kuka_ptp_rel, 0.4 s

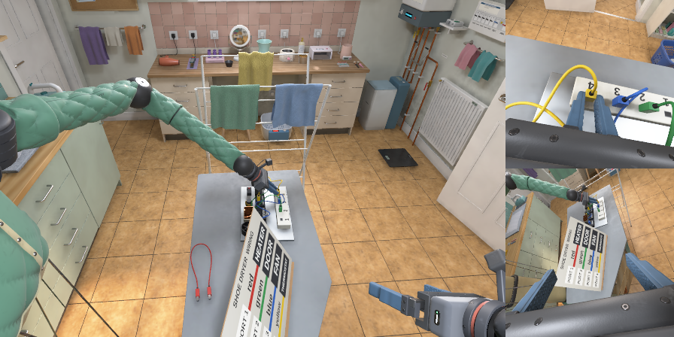R joints 64 37 -40 78 -71 98 -39, 888 -225 1359, -17 75 -64, 95 -4 -31, 110. L joints 69 61 -105 85 -144 18 57, 878 513 911, 69 -12 -71, -17 -99 0, 16. Torso joints 913. Base. Camera 582 -429 1837, 15 76 -63, 98 -19 1

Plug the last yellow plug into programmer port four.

R: PTP_REL {A1 -0.08, A2 0.14, A3 0.07, A4 0.29, A5 0.06, A6 -0.05, A7 0.11}
L: PTP_REL {A1 0.92, A2 0.28, A3 -0.74, A4 0.49, A5 1.30, A6 0.08, A7 -0.94}
L: GRIP(30.8)
